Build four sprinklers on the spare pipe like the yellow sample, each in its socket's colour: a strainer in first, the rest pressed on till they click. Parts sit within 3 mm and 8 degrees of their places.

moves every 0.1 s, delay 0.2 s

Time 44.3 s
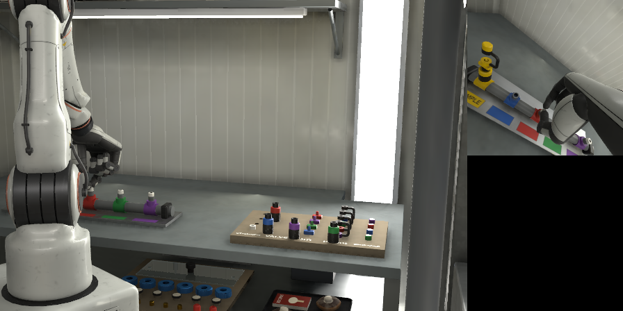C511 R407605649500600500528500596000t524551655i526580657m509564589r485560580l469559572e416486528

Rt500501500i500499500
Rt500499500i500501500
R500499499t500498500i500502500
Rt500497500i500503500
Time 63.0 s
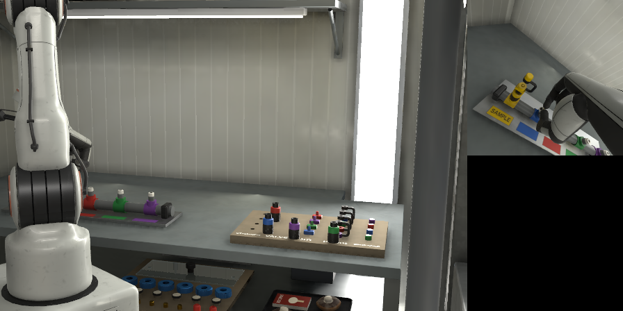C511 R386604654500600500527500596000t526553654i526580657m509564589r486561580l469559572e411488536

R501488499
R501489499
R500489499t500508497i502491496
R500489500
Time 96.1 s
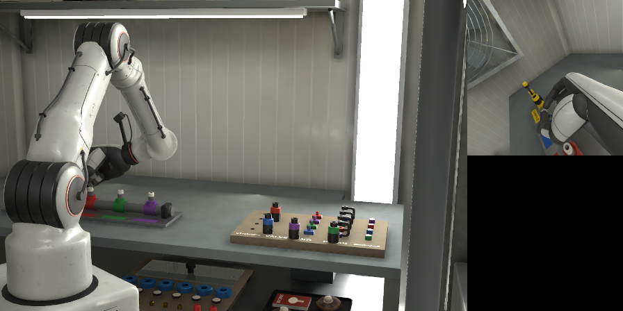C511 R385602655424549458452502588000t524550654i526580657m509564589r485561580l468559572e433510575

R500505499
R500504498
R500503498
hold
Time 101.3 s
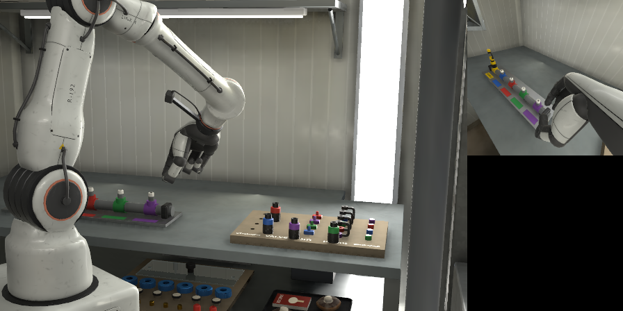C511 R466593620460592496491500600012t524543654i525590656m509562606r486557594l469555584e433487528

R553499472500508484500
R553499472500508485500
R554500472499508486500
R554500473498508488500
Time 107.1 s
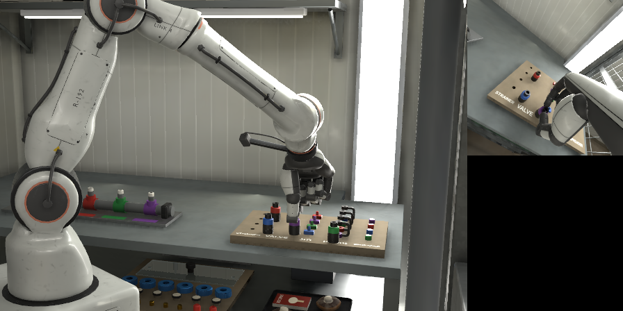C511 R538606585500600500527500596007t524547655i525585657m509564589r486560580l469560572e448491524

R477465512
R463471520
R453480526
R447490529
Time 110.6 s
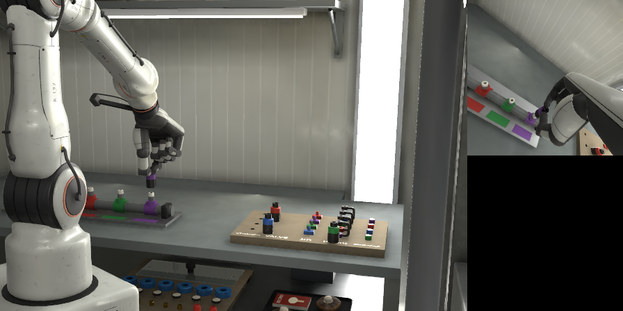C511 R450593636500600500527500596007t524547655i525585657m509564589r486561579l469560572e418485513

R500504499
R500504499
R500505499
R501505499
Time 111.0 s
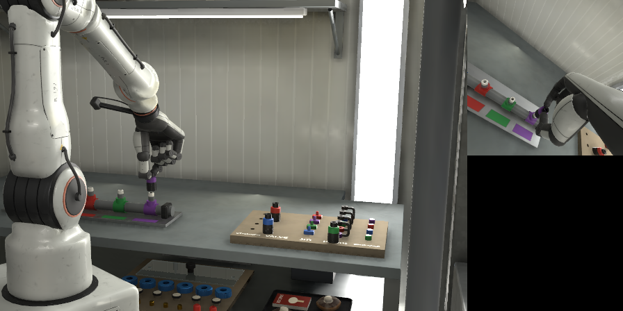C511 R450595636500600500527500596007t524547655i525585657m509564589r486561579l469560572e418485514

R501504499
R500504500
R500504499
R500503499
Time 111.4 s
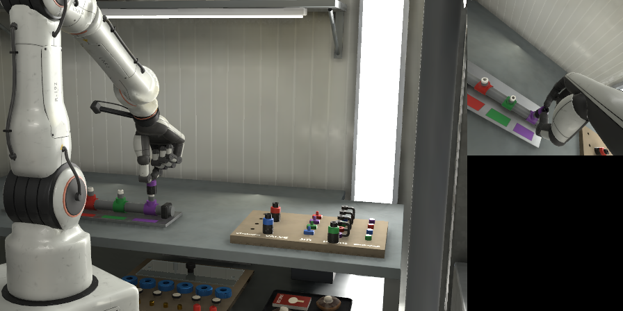C511 R450598636500600500527500596007t524547655i525585657m509564589r486561579l469560572e419485515

R501502499t501510495
R501502499
R500502499
R500502499
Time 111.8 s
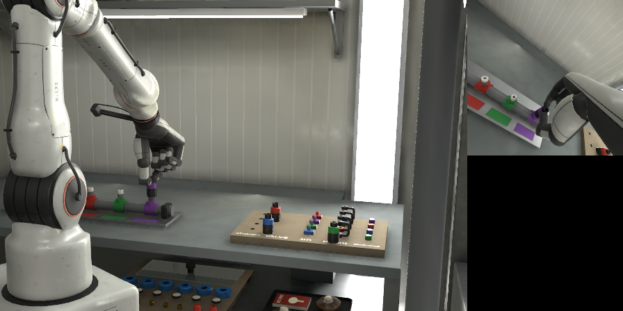C511 R450599636500600500527500596006t525547654i525585657m509564589r486561579l469560572e419485516

hold
R500501499500501500500
hold
R500501499
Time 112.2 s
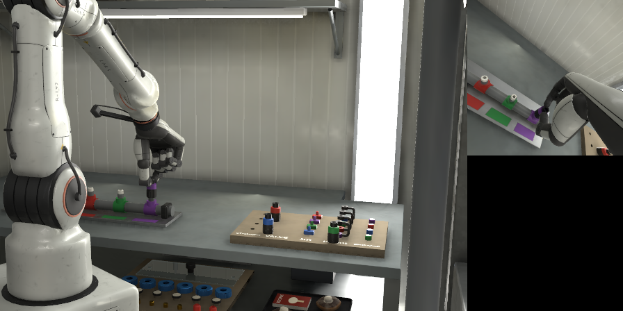C511 R450600636500600500528500596006t524547654i525586657m509564589r486561579l469560572e419485516

Rt501511495i502489495m500500501l501499501
R500502499t502520491i503482490m500499502r500499501l501499502
R500504499t503527486i505474485l501499501
R500506499m501500500r499500500
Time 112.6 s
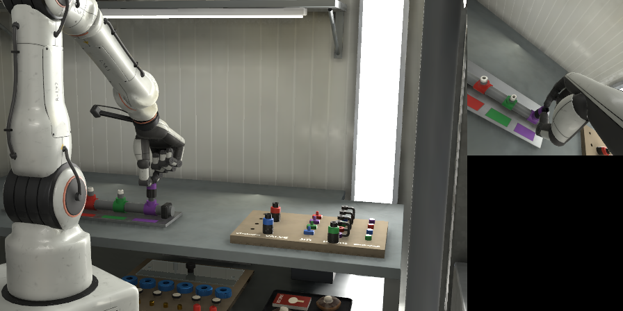C511 R450600636500600500528500596006t524547654i525586657m509564590r486561580l469559573e419485517

R500508498t504528486i506473484m500501499l500501499
R500509498r500501499
R500511498m500500499
R500513497
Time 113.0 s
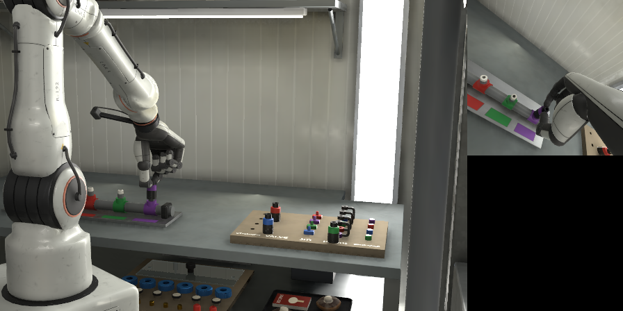C511 R450601636500600501528499596006t524547654i525586657m509564590r485561580l469560572e419485517

R500514497
R500516497
R500514497
R499515497
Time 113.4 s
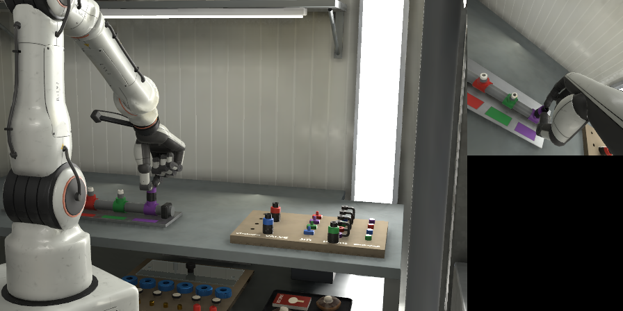C511 R451602636500600501528499596006t524547654i525585656m509564589r486561580l469560572e419485518

R499514497
R499511498
R499507498
R499503499
R499499499
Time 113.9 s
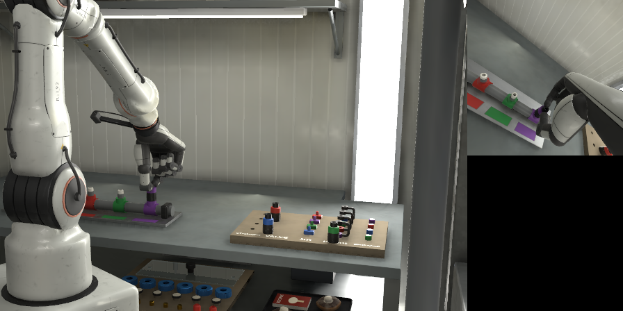C511 R451602636500600501528499596006t524547654i525585656m509564589r486561580l469560572e419485518

R499499499
hold
hold
R499499500t502516492i503484492
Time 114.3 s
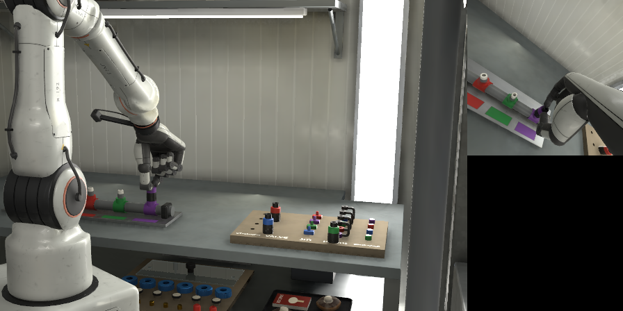C511 R450602636500600500528500596006t524547655i525585657m509564589r486561580l469560572e419485518

Rt500502499i500498499
Rt500499500i500501500
Rt500498500i500502500
Rt500497500i499503500
Rt500496500i499504500m500500502r500499501l500499501
Ri500504500m500499508r500497504l501497504
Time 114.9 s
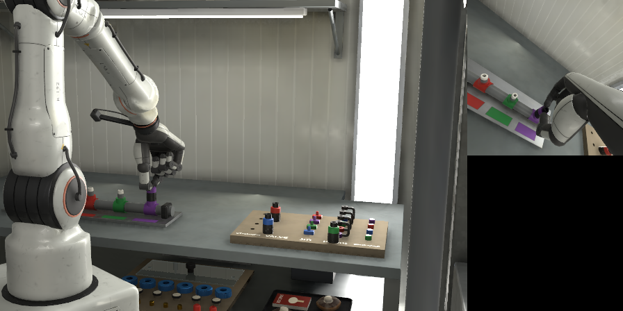C511 R450602636500600500528500596009t523545655i525587657m509564589r486561580l469560572e419485518

Rm500499508r500496506l502496506
Rt501500500m500500509r500498509l501498507
Rm499499508
R501498499t501500499m499499506r500500506l500500502
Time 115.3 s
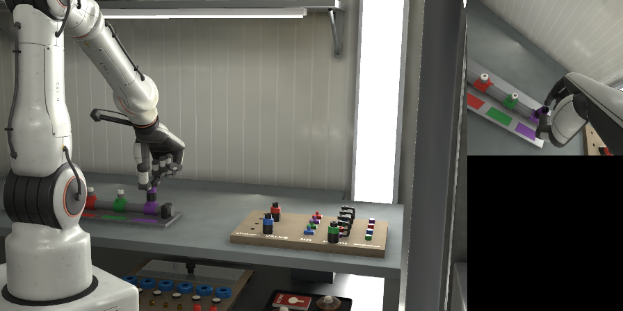C511 R450602636500600500528500596013t524542655i525591657m509563598r486557587l470556579e419485518

R501494499m500500503l501500502
R500490499m500500502r500500503l501500502
R500486499l500500503
R503484498
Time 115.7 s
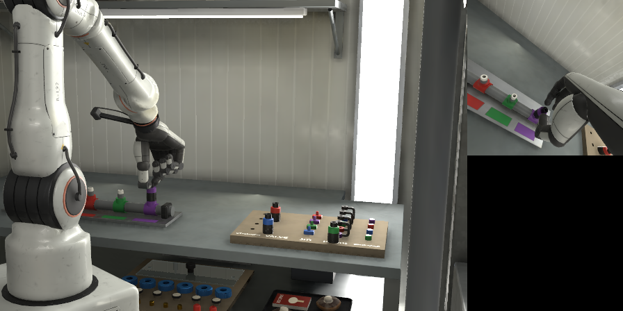C511 R450600636500600500528500596012t525543654i525591657m509562604r486557593l470556582e419485516

R509482497l500500502
R520484495
R534488492
R547493489
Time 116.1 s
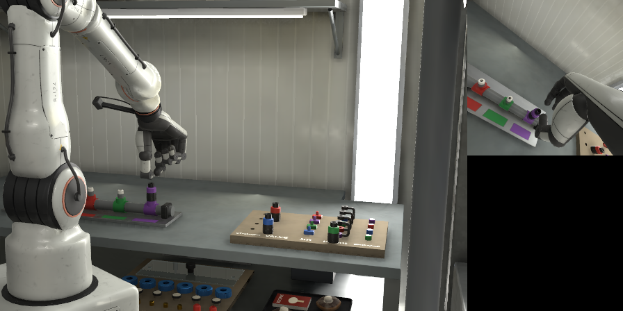C511 R455593635500600500528500596012t525543654i525591657m509562605r486557594l469556585e418485513

R555497488500499500500
R559501486
R561502486
R560502486
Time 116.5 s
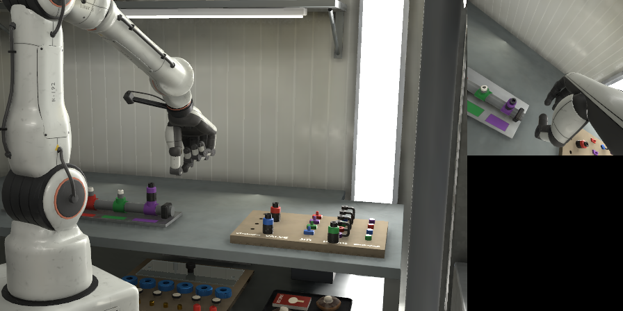C511 R477591630499600500527500596012t525543654i525591657m509562605r486557594l469556585e421485518

R560502486
R559503486
R560503486
R556504487
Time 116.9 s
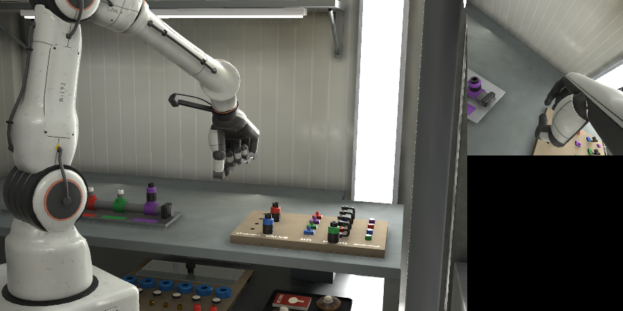C511 R504592624499600500527500596012t525543654i525591657m509562605r486557594l469556585e431487526

R548504488
R538505491
R527504493
R515503496
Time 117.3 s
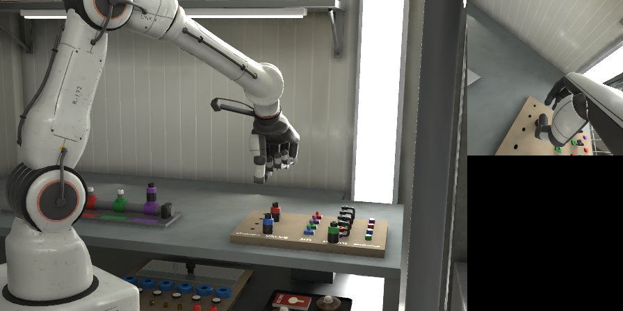C511 R526594619499600500527500596012t525543654i525591657m509562605r486557594l469556585e444491532

R506501498
R500500499
hold
hold
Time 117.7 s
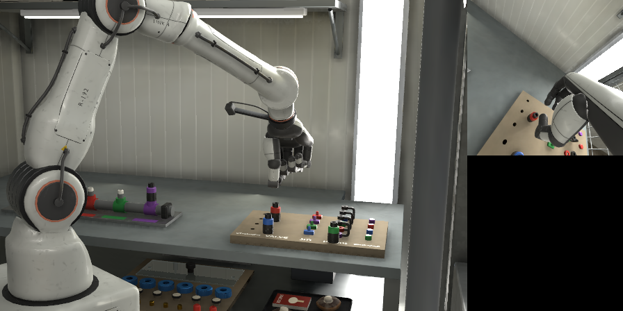C511 R530596618499600500527500596012t525543654i525591657m509562605r486557594l469556585e446492533

hold
hold
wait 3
R499509499
R499520500
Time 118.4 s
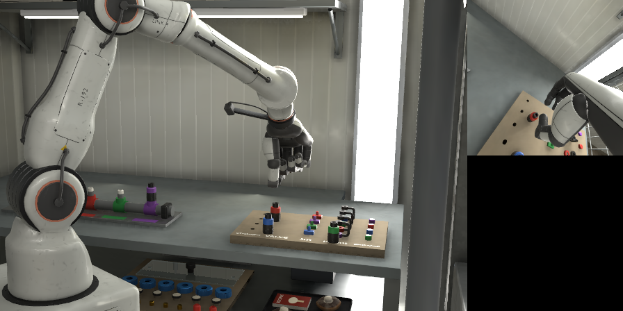C511 R530596619500600500527500596012t525543654i525591657m509562605r486557594l469556585e446492533

R498525500
R499524500
R499520499
R499515499
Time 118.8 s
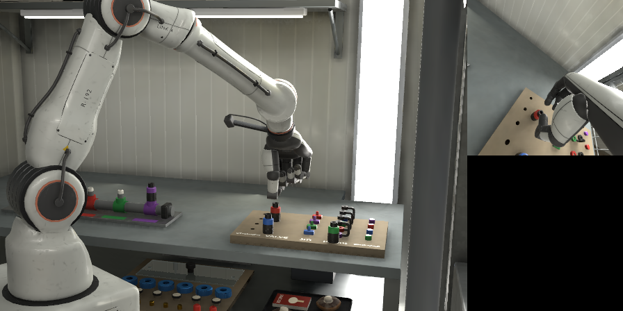C511 R530606619500600500527500596012t525543654i525591657m509562605r486557594l469556585e449493535

R499508499
hold
R500498499
R500498499t500502500i500497499
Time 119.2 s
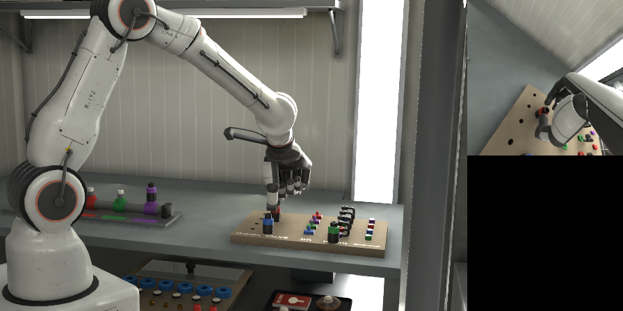C511 R530610619500600500528500596012t525543654i525591657m509562605r486557594l469556585e451494536

Rt500505500i500494499
Ri500495500
Ri501495500
Rt500502500i501495500
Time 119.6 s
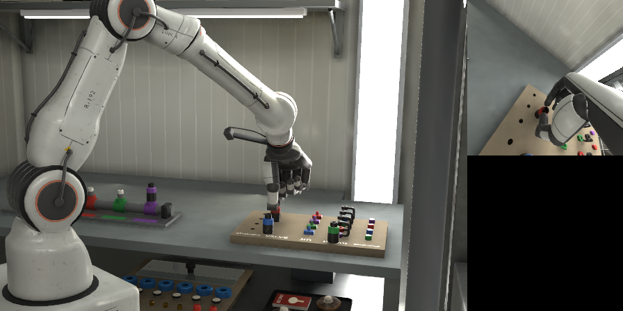C511 R530610619500600500528500596006t525547654i525587657m509561605r486557594l469556585e451494536

Rt500498500i500498499
Rt500502498i500496497m500500498r500500497l501500498
Rt501507497i501493496m500500495r500500496l501501496
Rt501509496r500500496
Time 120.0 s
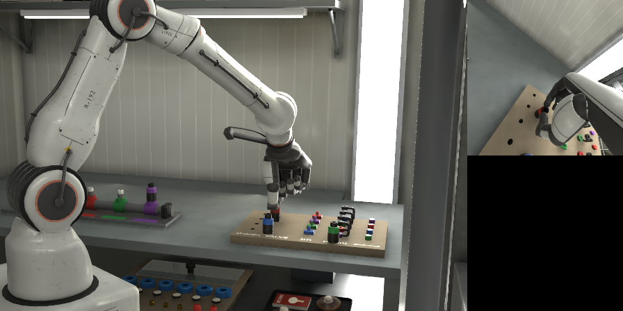C511 R530610619500600500527500596006t525545655i525585656m509561605r486557593l470556584e451494536

Rt501510496i502492497m500500495r500500496l501501496
Rm500500496r500500496l501501497
Ri501491496m500500496r500500496l501501497
Rm500500496r500501496l500501497
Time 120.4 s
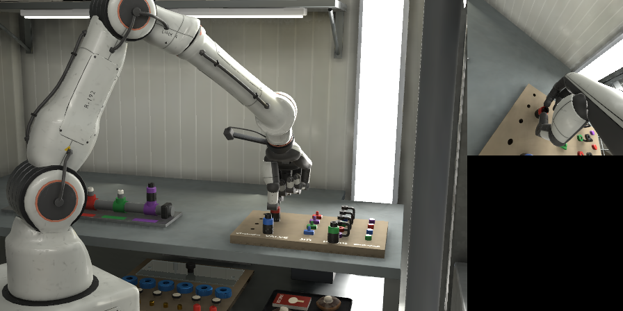C511 R530610619500600500527500596006t525546654i526585657m509562598r486557588l470557579e451494536

Rm500500496r499501496l500500497
R499497499m500500496r499501496l500501497
R499494499m500501496r499501497l500501497
R499492499
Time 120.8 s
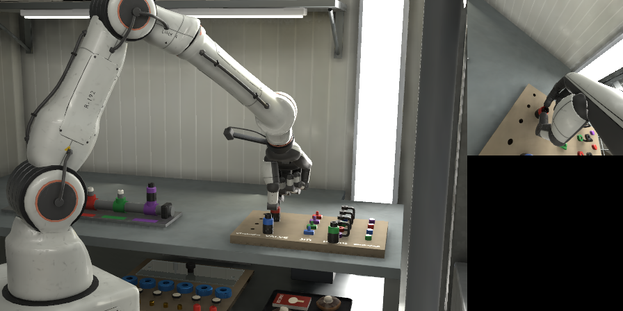C511 R530610619500600500528500596006t525546654i525585657m509562593r486558583l470558575e451494536

R499490499m500502498r500502498l500501498
R495486501
R488481502
R474479505r499502499
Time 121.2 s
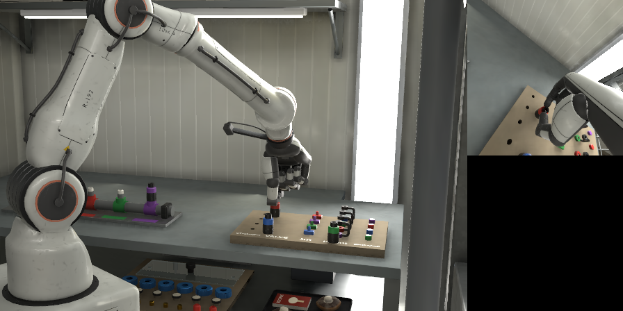C511 R529605619500600500528500596007t525546654i525585657m509564589r486560580l469560572e449493535

R462481508
R451483511
R445485513
R442486514
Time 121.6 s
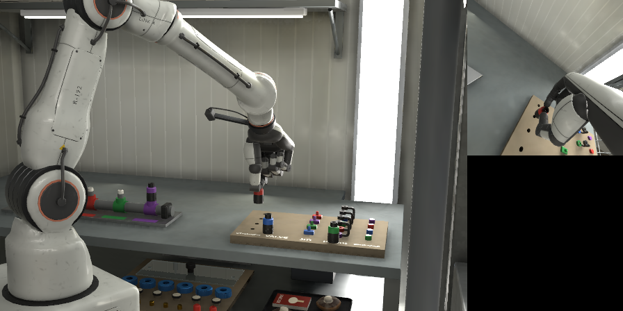C511 R514597623500600500528500596007t525546654i525585657m509564589r485561579l469560572e437488530

R443487513
R443487513
R443487513
R443487513
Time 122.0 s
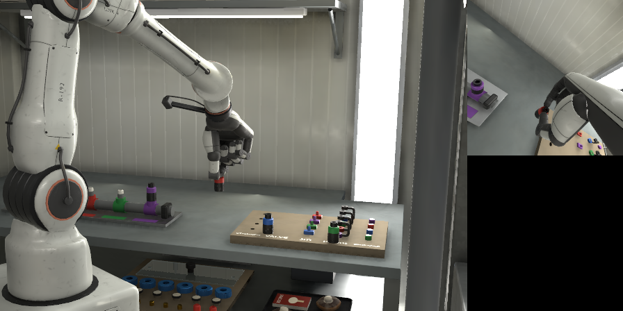C511 R488591629501600500528500596007t525546654i525585657m509564589r485561579l469560572e424486522

R443487513
R443487513
R443487513500500501500
R443487513
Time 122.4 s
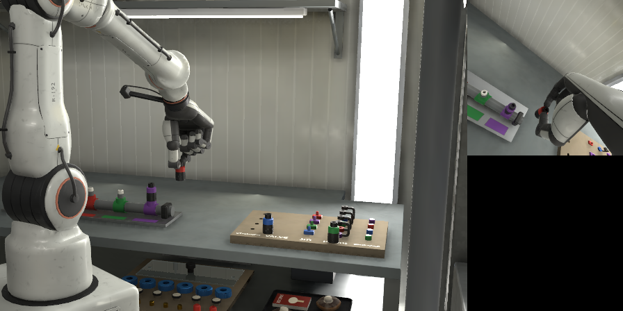C511 R463586635501600500528500596007t525546654i525585657m509564589r485561579l469560572e418485514

R443487514
R443488514
R442490514
R444498513
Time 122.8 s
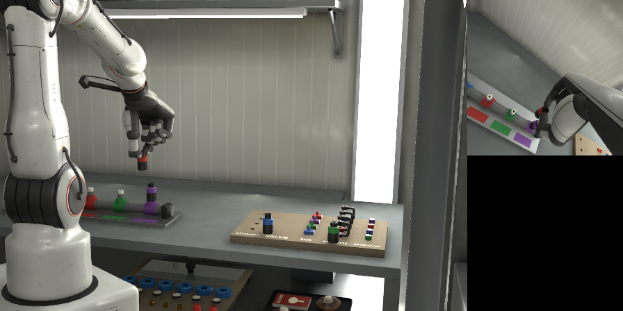C511 R437581641501600500528500596007t525546654i525585657m509564589r485561579l469560572e418485510

R446506513
R455517510
R467523507
R480522504
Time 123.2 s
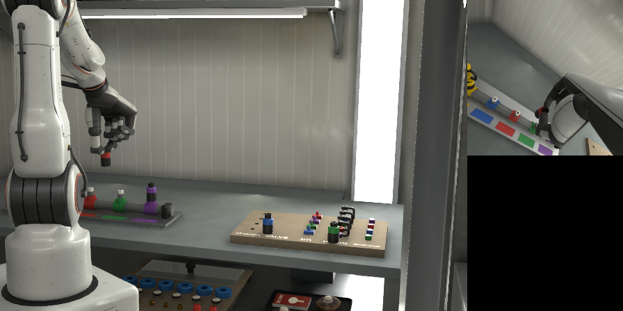C511 R414583647501600500528500596007t525546654i525585657m509564589r485561579l469560572e418485516

R489517502
R496509500
hold
R501499499
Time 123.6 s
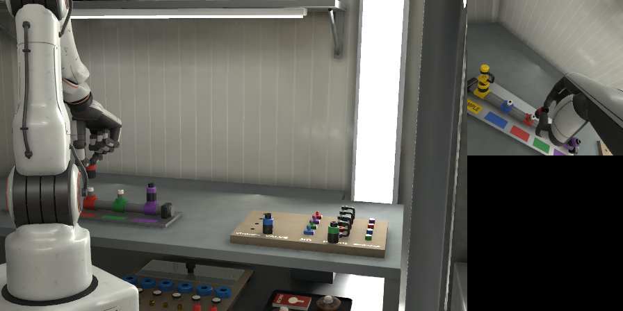C511 R407591649500600500527500596007t525546654i525585657m509564589r485561579l469560572e417485521

hold
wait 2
R502500499
hold
R502499499
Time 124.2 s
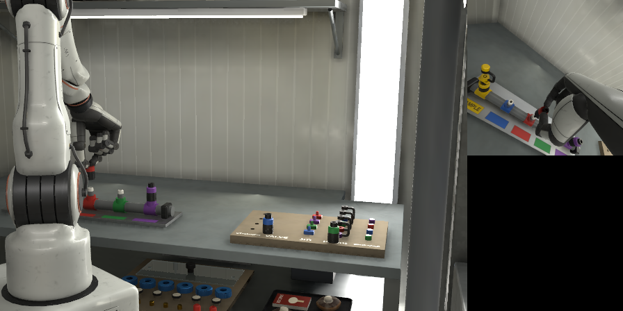C511 R407591649500600500527500596007t525546654i525585657m509564589r485561579l469560572e417485521

hold
hold
R500499499
hold
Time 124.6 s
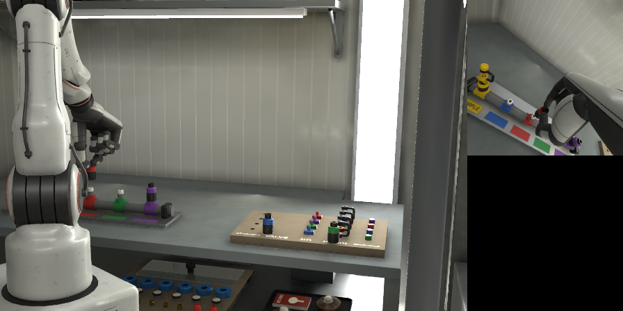C511 R408591648500600500527500596007t525546654i525585657m509564589r485561579l469560572e418485521

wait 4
R500501499
R500503499
R500504499
R500504499
R500505498
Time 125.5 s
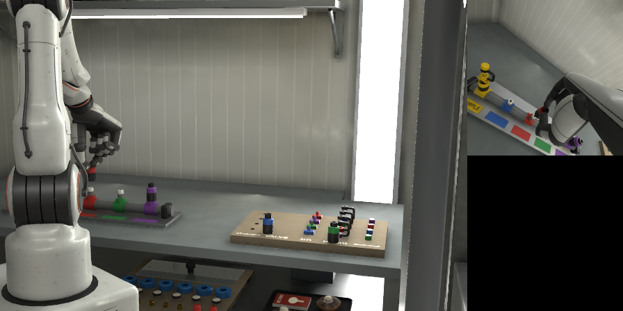C511 R408592648500600500528500596007t525546654i525585657m509564589r485561579l469560572e417485522

R500505499
R500505499
R500505499
R500505499
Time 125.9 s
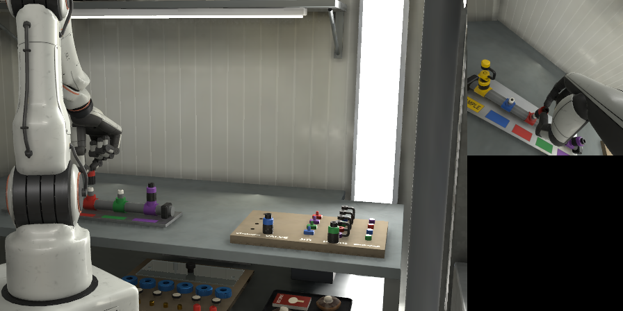C511 R407595648500600500527500596007t525546654i525585657m509564589r485561579l469560572e417485523

R501505499
R501505499
R501504499
R500504499
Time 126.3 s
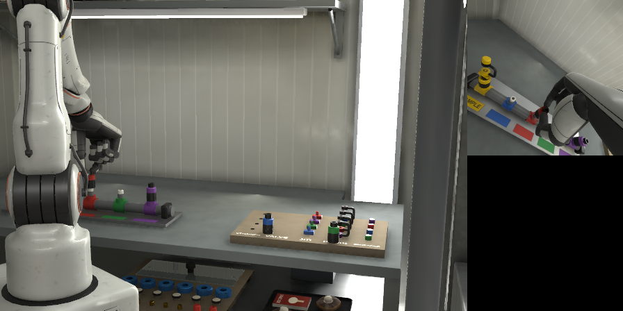C511 R407597648500600500527500596007t525546654i525585657m509564589r485561579l469560572e417486524

R500503499
R501502499
R501502499
R501502499
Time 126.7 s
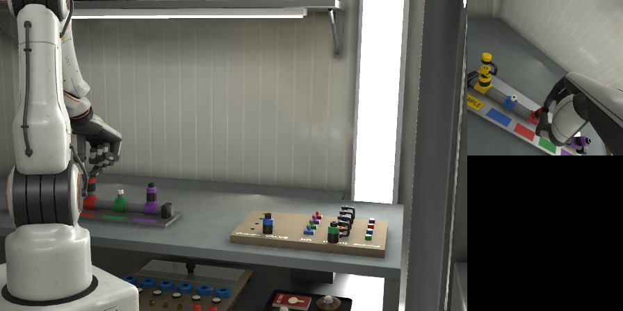C511 R407599648500600500527500596007t525546654i525585657m509564589r485561579l469560572e417486525

R500502500
hold
R500502499
hold
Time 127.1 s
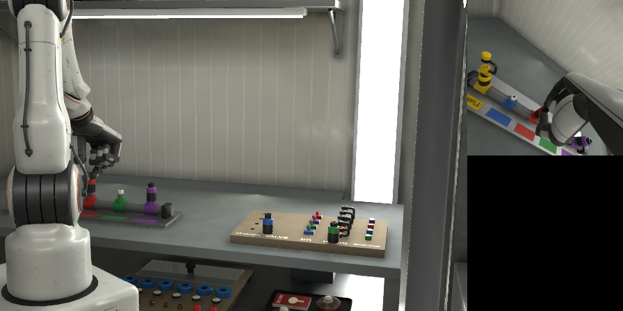C511 R407600648500600500528500596007t525546654i525585657m509564589r485561579l469560572e417486525

R501501499
hold
hold
R501503499t500512496i502488494r500500501l501499501
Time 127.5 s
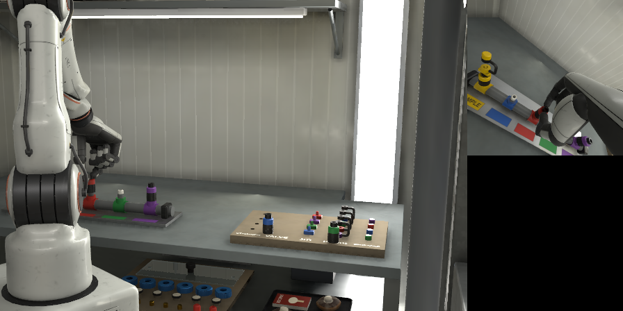C511 R407600648500600500528500596007t525546654i525585657m509564589r485561579l469560572e417486525

R501504499t502520491i504480489m500499502r500499502
R501506499t503527487i506474484m500500501r500500501
R501509498r500500499
R501510498i506473483m500501499r500501499
R501511498t503527487l500500499
